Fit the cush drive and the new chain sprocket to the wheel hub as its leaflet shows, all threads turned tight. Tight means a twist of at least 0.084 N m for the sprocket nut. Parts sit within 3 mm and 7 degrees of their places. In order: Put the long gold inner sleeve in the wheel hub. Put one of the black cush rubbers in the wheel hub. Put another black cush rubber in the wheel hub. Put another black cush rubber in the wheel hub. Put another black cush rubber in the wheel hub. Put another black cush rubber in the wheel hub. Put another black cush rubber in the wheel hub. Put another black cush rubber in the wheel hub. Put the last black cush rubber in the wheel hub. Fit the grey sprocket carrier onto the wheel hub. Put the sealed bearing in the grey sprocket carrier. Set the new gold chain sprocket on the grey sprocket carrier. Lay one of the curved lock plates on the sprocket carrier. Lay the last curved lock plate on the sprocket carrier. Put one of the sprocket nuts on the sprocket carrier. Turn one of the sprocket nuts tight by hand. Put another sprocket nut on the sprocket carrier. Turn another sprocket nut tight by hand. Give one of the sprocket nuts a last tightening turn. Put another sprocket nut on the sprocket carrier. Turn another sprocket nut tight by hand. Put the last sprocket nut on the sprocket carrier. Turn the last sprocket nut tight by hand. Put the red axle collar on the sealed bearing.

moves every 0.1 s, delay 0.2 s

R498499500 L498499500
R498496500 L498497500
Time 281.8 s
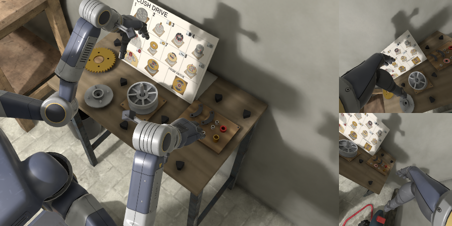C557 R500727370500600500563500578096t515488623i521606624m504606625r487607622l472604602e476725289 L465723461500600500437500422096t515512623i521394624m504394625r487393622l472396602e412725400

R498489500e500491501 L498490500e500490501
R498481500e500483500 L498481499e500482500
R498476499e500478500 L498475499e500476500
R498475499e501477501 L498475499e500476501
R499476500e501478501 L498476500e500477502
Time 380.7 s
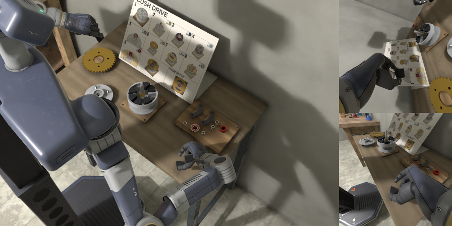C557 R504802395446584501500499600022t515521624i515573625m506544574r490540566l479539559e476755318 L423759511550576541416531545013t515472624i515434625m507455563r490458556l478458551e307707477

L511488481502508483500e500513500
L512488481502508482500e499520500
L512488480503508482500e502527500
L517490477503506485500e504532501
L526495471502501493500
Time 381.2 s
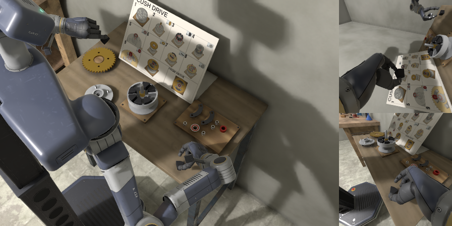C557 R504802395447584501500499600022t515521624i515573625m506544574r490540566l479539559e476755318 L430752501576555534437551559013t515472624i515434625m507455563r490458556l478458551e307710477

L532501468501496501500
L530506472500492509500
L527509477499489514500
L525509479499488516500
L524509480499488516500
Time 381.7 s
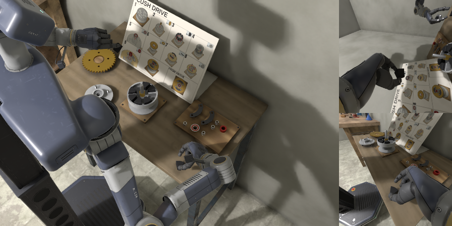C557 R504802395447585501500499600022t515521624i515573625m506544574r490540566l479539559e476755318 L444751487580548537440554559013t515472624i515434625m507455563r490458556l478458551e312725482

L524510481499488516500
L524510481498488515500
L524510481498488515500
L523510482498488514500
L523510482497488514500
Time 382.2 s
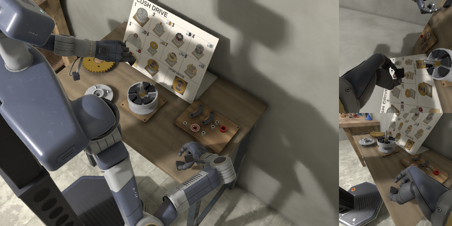C557 R504802395447585501500499600022t515521624i515573625m506544574r490540566l479539559e476755318 L457757477553569550416534542013t515472624i515434625m507455563r490458556l478458551e342742502

L524510482497488514500e586511496
L524510482496488515500e581501491
L524510483496488514500e570497486
L519508485497491511500
L513505489498494508500
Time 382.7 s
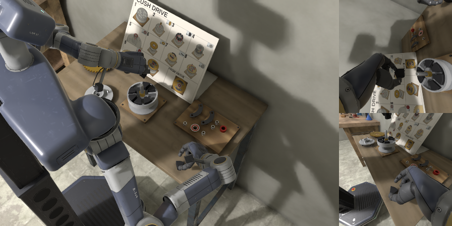C557 R504802395447585501500499600022t515521624i515573625m506544574r490540566l479539559e476755318 L470764468520583553403510521013t515472624i515434625m507455563r490458556l478458551e389752503

L505502495
L500500499500499500500
hold
hold
L499509500
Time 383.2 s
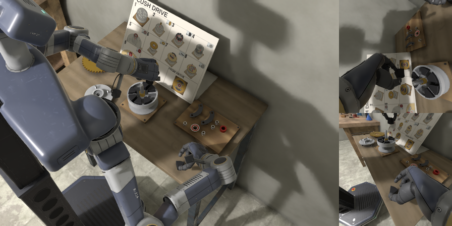C557 R504802394446584501500499600022t515521624i515573625m506544574r490540566l479539559e476755318 L476767463503586551401498510013t515472624i515434625m507455563r490458556l478458551e405751497

L499521500
L499531500
L499537500
L499534500e484511497
L498526500e489506499
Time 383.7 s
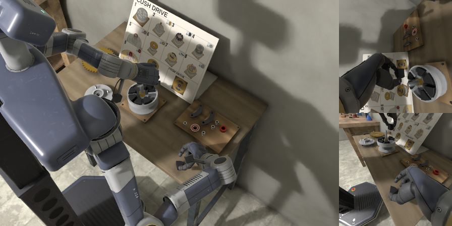C557 R504802394446584501500499600022t515521624i515573625m506544574r490540566l479539559e476755318 L476775463503586551401498510013t515472624i515434625m507455563r490458556l478458551e401755496

L499516500
L499508500
hold
L498500500
hold
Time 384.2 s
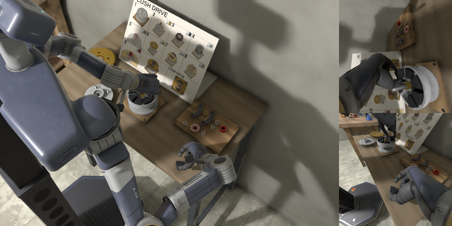C557 R504802394446584501500499600022t515521624i515573625m506544574r490540566l479539559e476755318 L476787463504586551401498510013t515472624i515434625m507455563r490458556l478458551e395758495

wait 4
R498506500499500499500 L499502500
R497512500 L500505501
R497513500 L500506501500500499500
R498511500 L500505501
R498506500 L500504501
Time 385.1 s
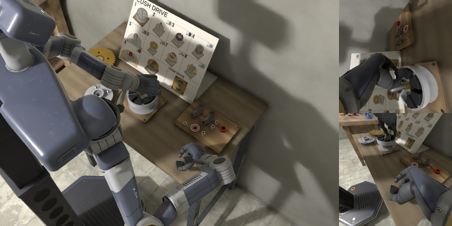C557 R504804394447585500500500600022t515521624i515573625m506544574r490540566l479539559e476756319 L476789463504586551401498510013t515472624i515434625m507455563r490458556l478458551e395759495

L500504501
L499504500
L498504500
hold
L498501500
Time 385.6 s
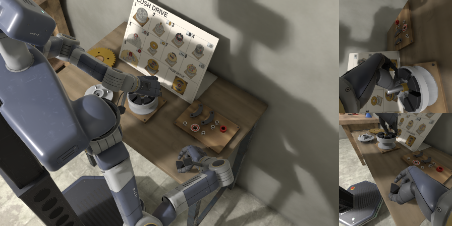C557 R504808394447585500500500600022t515521624i515573625m506544574r490540566l479539559e475757320 L477791463504586551401499510013t515472624i515434625m507455563r490458556l478458551e393760495

hold
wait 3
R499500501
hold
hold
hold
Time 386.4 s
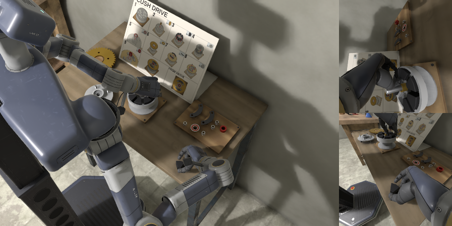C557 R504808395447585500500500600022t515521624i515573625m506544574r490540566l479539559e475757320 L477792463505586551401499510013t515472624i515434625m507455563r490458556l478458551e393760494

Rt500505500i500495500 Lt501495499i501505499
Lt500501500i500501500
Rt500505500i500495500 Lt500502500i500498500
Rt500505500i500495500 Lt500502500i500497500
Ri500495500 Lt500503500i500495500
Rt500502499i500498499
Rt500506498i501494498m500500498r500501499l500500499 Lt500504500i500496500
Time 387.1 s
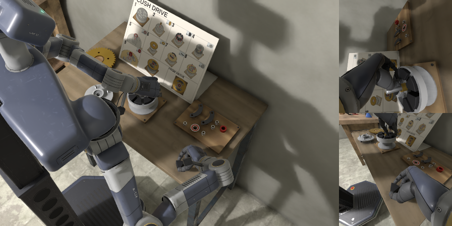C557 R504808395447585500500500600015t515526625i515568626m506544574r490540566l479539559e475757320 L477792463505586551401499510016t516475624i515433625m507455563r490458556l478458551e393760494

Rt500510497i501490497m500500497r500500497l500500497 Li500499500
Rt501512497i501489497m500500497l501500497 L499499500t500504500i500501500
Rm500500497r500500497 Lt500505500
R496494504m500500497r500500497l501501497 L500497500
R493485510500498500500m500500497 L500492500
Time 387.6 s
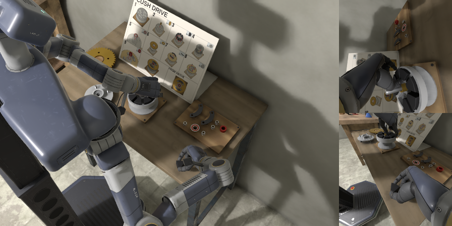C557 R504808395447585500500500600013t515527624i515566625m506544572r490540563l479539557e475757320 L477792463504586551401499510019t516476624i515428625m507455563r490458556l478458551e393760494

R488478521500495500500m500500497r500500497e515494504 L499485500
R482477534500492500500m500500497r500501497l500500498e523495510 L499478500m500500501r500500501l500500501
R478477542500490500500e527498518 L499469500t500499500i500499500m500501505r500500503l500502504
R476477544500490500500m500500497r500501498l500500498e530499524 L498459500m500501506r500501503l500501503
R476477544500490500500e531497528 L490459497498501500500m500501506
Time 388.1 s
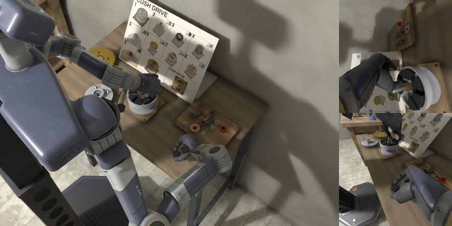C557 R499800404447585496493500600012t515527624i515566625m507544567r490540559l479540554e481756322 L477786463504586551401499510023t516480624i515430625m507455563r490458556l478458551e396758495

R476477543500490500500e532495532 L476469490494503501500m499500505r500500502l500500502
R475477543501490500500m500501498r499501499l500501499e532494537 L464487488491505501500t499500500i500499500m499500505r500500502
R475477544501490500500e531492542 L458507490490506502500m500500502l501502504
R476477544500490500500e529490546 L456518495489506502500m500500502r500500502e440515500
R477478542500490500500r500501499l500501499e525488548 L457520502488507502500m500500502r500500502l501501503e430498510
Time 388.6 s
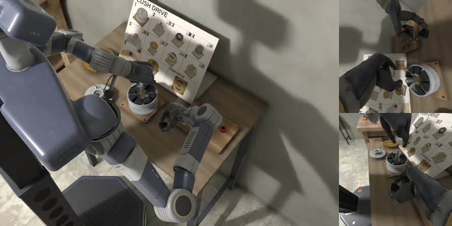C557 R487788427449585485473501596013t515528624i515566625m507544564r490541557l479540552e498753338 L469770460506590544401499515022t516479624i515428625m506456572r490459560l478459555e396756497

R476478542501491500500e521487550 L458521508489507502500r500500502e424475520
R476478543501491500500e517485553 L458522513489506503500r500500502l500500502e418465514
R476477543501490500500e512482557 L457523517488506504500r500500502l500500501e416468496
R476477542501490500500e507481558 L458522519488507503500e422465487
R476481542501490500500e501482558 L459521520489507503500r500501501e435455488
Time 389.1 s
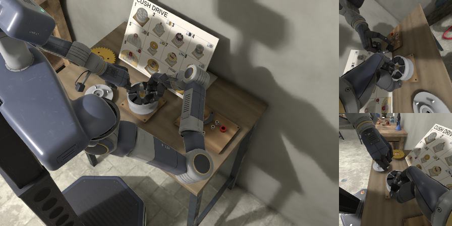C557 R475775451453585476455501590013t515528624i515566625m507545563r490543556l478542551e512746365 L446781461507597524404500527022t515479624i515427625m506457574r490459564l479461559e358751503

R476490543500490500500e493484558 L460521521489506504500r500501501e452447492
R480506536500492500500e487492548 L464521521490505504500e468452495
R489528521501495500500e487506525 L473519517493504503500r500500501e482467497
R496541507501498500500e489515508 L483514509496502502500e492483499
R500540499 L493509502498501501500
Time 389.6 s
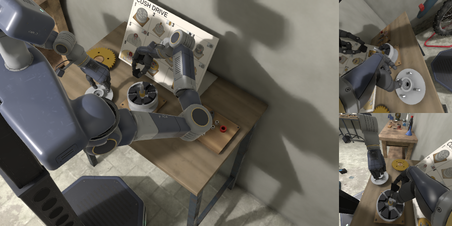C557 R463769474458585467439501579013t515528624i515566625m507545563r490543556l478542551e511737395 L424793472502600504408500539022t515479624i515427625m506457574r490460566l479461560e326728497

R501530497 L498505499
R500517498
R500508499
hold
hold
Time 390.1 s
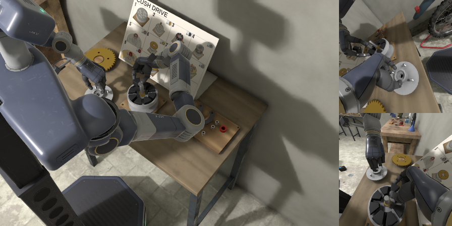C557 R462787476459585467438500578013t515528624i515566625m507545563r490543556l478542551e506744397 L420798474500600499409500541022t515479624i515427625m506457574r490460566l479461560e323724496

hold
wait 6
R500500497 L501499498
hold
hold
hold
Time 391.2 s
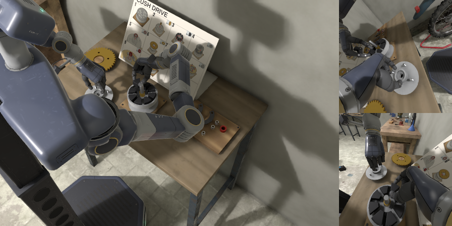C557 R462787476459585467438500578013t515528624i515566625m507545563r490543556l478542551e506744397 L420798474500600499409500541022t515479624i515427625m506457574r490460566l479461560e324724497

Li500499501
Lt500507502i501492502m500498508
Lt500518502i502484502m499489532
Lt500527500i505476500m497460548
Lt500526497i506479498m500442539
Li506484497m501450518
Lm502475502
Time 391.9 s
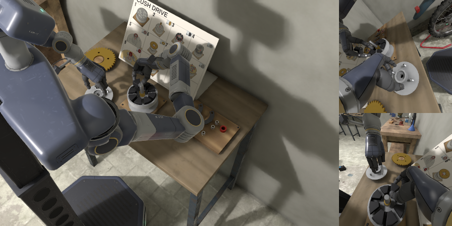C557 R462788476459585467438500578013t515528624i515566625m507545563r490543556l478542551e506745397 L420798474500600499409500541053t515496626i517410627m505446607r490460566l479461560e324724497

Li502494498m501490499
Lm501496500
hold
hold
hold
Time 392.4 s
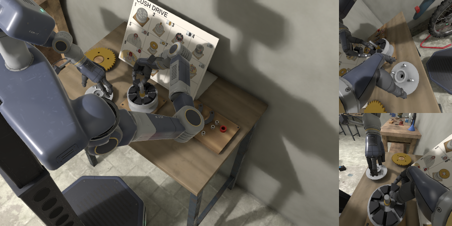C557 R462788476459585467438500578013t515528624i515566625m507545563r490543556l478542551e506745397 L420798474500600499409500541096t515512623i523396625m506394625r490460566l479461560e324724497

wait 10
R500502496500501500500 Lt500492502i501503501m500503500
R499504495499502499500 L500500499t500484502i501511501m500512500
R500505496 Lt500484501i500511500
R501505499 L500500498t500489500i500508499m500512500
R501505500 L500501498t500491499i500508499m500512500
R500504500 Lt500495500i500504500m500511500
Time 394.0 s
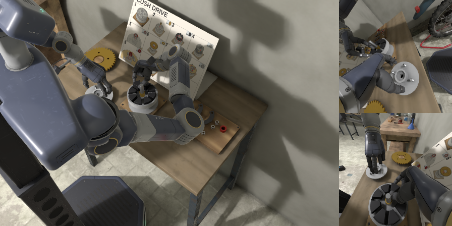C557 R462789475459585467439502579013t515528624i515566625m507545563r490543556l478542551e506745395 L420798474500600499409500541076t515497625i524408626m507405625r490460566l479461560e324724497

R500504499 L500500499501500500500t500496500i500505500m500505500
R500504499 Li500501500m499500500
L501500498t500494500i500503500m500501500r500500499l500500499
L501501499t500499500i500503500m500502500r499500500l501500500
L500506499t500498500i500502500r499500500
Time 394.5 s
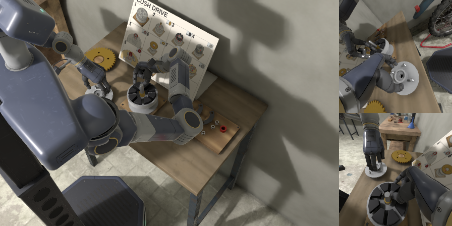C557 R462792475459585467439502579013t515528624i515566625m507545563r490543556l478542551e505746396 L420799474500600500409500541061t515490625i524414625m506415625r490460566l479461560e324724497

L499511498t500502500i500502500r500500501
L500512499i500501500
L500511499
L500506498
hold
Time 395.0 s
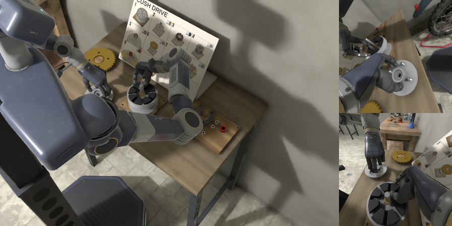C557 R462792475459585467439502579013t515528624i515566625m507545563r490543556l478542551e505746396 L420803474500600500409500541057t515489625i524417625m506417625r490460566l479461560e325727496

L500500499
hold
Rt501508498i501493498 Lt500496500i500504500m500504500
Rt500503500i500497500 Lt500495500i500505500m500505500
Rt500499500i500501500 Li500505500m500505500
Rt500498500i500502500 Lt500496500i500505500m500505500
Rt500497500i500503500 Lt500496500i500505500m500505500
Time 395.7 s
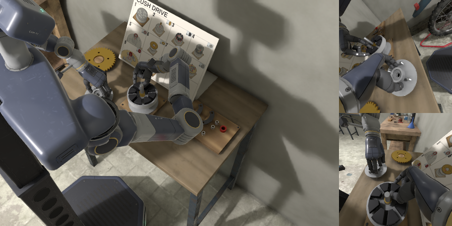C557 R462792475459585467439502579013t515527624i515566625m507545563r490543556l478542551e505746396 L420804474500600500409500541051t515486625i524420625m506420626r490460566l479461560e325728496

Rt500497500 Lt500501500i500505500m500505500
Rt500497500 Lt500500499i500501500m500501500
R500500498t500496500 Lt501491499i500504500m500504499r500500499l500500499
Lt501481497i499506499m500506498r500500497l500500498
Rt500495500 Lt502476496i499510498m500510497l501500497
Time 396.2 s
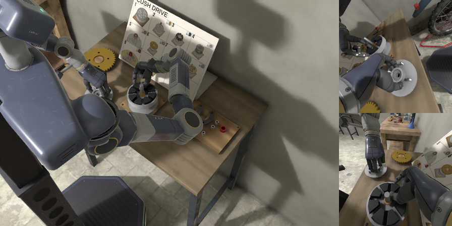C557 R462792475459585467439502579017t515526624i515570625m507545563r490543556l478542551e505746396 L420804474500600500409500541045t515485624i524426626m506425626r490460566l479461560e325728496

Lr500500497
R500499499t500495501 Lt501477495i499512497m500512496r500500497l501500497
R500498499t500494501 L500497498t501481496i499510498m500510497r500500497
R499494499 L500488499t500484497i499508499m500509498r500500497l500500498
R499489499 L500476499t501483497i499509499m499509498r500500497l500500498
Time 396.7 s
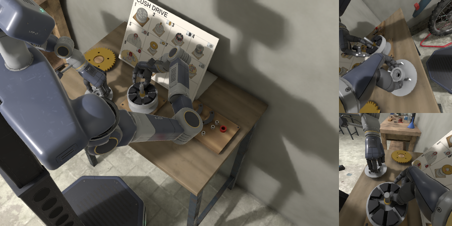C557 R462792476459585467439502579019t515524624i515570625m507545563r490543556l478542551e505746396 L420804474500600500409500541041t515482624i524427625m507426625r490460562l479461556e325728496

R500480499e506489502 L501463498t501480496i499510498m499510497l500500498
R500470498 L503453498500501500500m499511497r500499497l500499498
R502459497t501499501 L511452497500502500500t502477495i499512497m500512496
R505454494501501499500 L521457495500504500500l500499499
R518466485503504496500t500501500i500501500m500499503r500499502l500499502e515486481 L533467493500505500500r499499499l500499499e539490532
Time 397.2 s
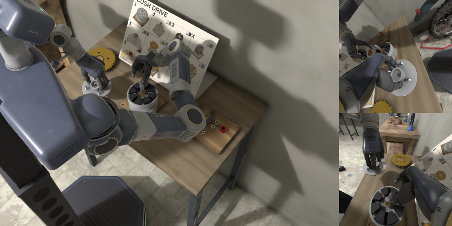C557 R462781476459585467439502580021t514521624i515570625m507545563r490543556l478542551e507742396 L421787474500600500409500542041t515482624i524427626m506426626r490460558l479460552e323720498

R532486475505506493500m500499506r500499504l500499503e517493464 L542475493500506500500i498511498e553493535
R538505469506508492500i500502500r500497505l501498506e512504454 L546480492500507500500e559496532
R539516468506509492500m500500506r500499506l500499504e505511451 L547483491500507500500r500498499l500499499e559497526
R538521468506510491500m500500506l500500502e500513451 L546484491501507500500e559497518
R537522469505512490500r500501503l500500502e495512451 L545484491501507499500e557497513
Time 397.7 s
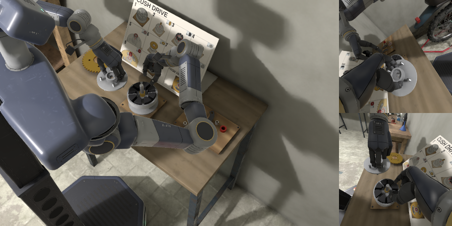C557 R476773465466591478448501586021t515521624i515572625m507544568r490540560l478540555e514738382 L442772471500600500414500552041t515482625i524427626m506426625r490458557l478459551e345714513

R535521470504513490500r500500502e491512453 L545489491500508499500e554499508
R535520471504514490500r500500502e488511456 L542498493500507499500e549503503
R533520473503515491500l500500502e486510459 L527511495500504499500e531510500
R530518476503516491500r500500501e484509464 L510521498e513513498
R527516478502517491500l501500501 L501518500
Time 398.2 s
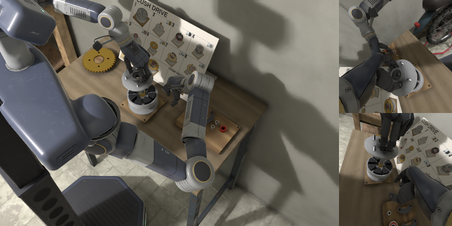C557 R497785450479598493471501596022t515521624i515572625m507544573r490540565l478540558e511745355 L466768466500600500422500562041t515482625i524427626m506426625r490457556l478458551e376713519

R525515479501517492500 L498509500
R525515479500516492500
R525516480500516492500l500499501
R522515483500514493500 L499499500
R516513487500511495500e490504490
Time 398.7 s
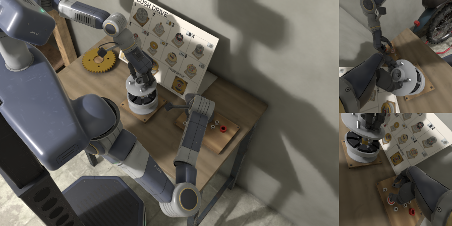C557 R513794438494600500502500600022t515521624i515572625m507544573r490540566l479540559e501750338 L467775466500600500422500563041t515482625i524427626m506426625r490457556l478458551e379718518

R508510492499506497500e495502495
R502508497e498502500
hold
hold
hold
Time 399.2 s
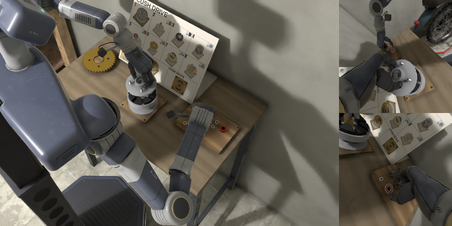C557 R520800433500600500516500599022t515521624i515572625m507544573r490540566l479539560e495753333 L467775466500600500422500563041t515482625i524427626m506426625r490457556l478458551e379718518

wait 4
R498500500 L498499500
hold
R498499500
hold
hold
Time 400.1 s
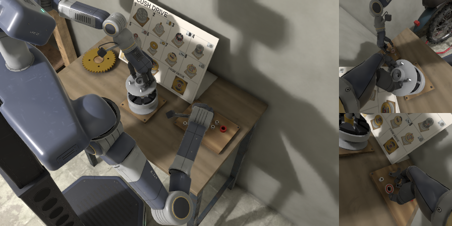C557 R519800434500600500516500599022t515521624i515572625m507544573r490540566l479539560e495753333 L467775466500600500422500563041t515482625i524427626m506426625r490457556l478458551e378718518

hold
L499500499500500501500
L500501498500499501500
L500503498
L499504499
L499504500
L499503500
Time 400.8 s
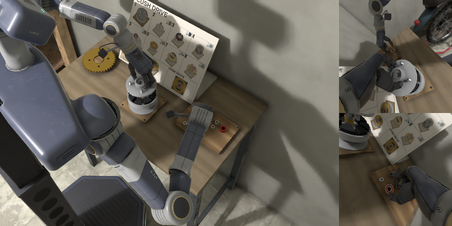C557 R519800434500600500516500599022t515521624i515572625m507544573r490540566l479539560e495753333 L467776466499600500422499562041t515482625i524427626m506426625r490457556l478458551e379718518

L498504499
L498504499
L499504500
L499504500
L499504499
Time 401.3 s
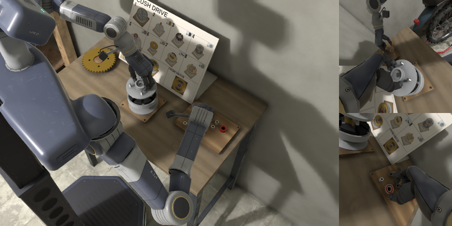C557 R519800434500600500516500599022t515521624i515572625m507544573r490540566l479539560e495753333 L467779466499600500422499562041t515482625i524427626m506426625r490457556l478458551e379720518

L499504499
L499504499
L499504500
L499504500
L498504500e501499500
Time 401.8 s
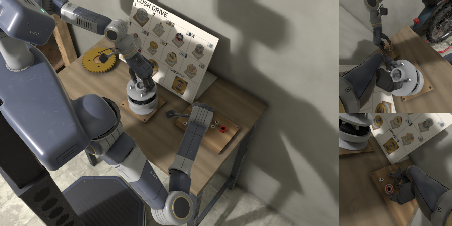C557 R519800434500600500516500599022t515521624i515572625m507544573r490540566l479539560e495753333 L467782466499600500422499562041t515482625i524427626m506426625r490457556l478458551e379722518

L498504499
L499503499
L499504499
L499504500
L499504500
